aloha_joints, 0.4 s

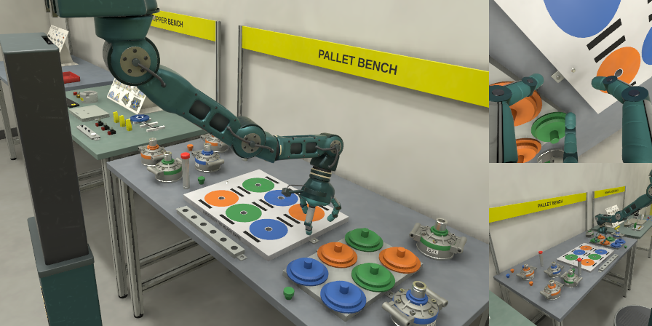R joints 6 45 40 -13 -105 -43, 590 -46 62, 20 21 -96, 80 53 28, 78, tips 0 -53 153, 38 22 153, -38 22 153. Torso joints 811. Base. Camera -171 -945 764, 45 79 -41, 88 -48 2
[0.107, 0.787, 0.698, -0.232, -1.838, -0.745, 0.53, 0.000, -0.053, 0.153, 0.038, 0.022, 0.153, -0.038, 0.022, 0.153, 0.811, 0.000, 0.000, 0.000]

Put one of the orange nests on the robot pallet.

[0.123, 0.749, 0.812, -0.314, -1.757, -1.041, 0.36, 0.000, -0.036, 0.153, 0.029, 0.016, 0.153, -0.029, 0.017, 0.153, 0.811, 0.000, 0.000, 0.000]
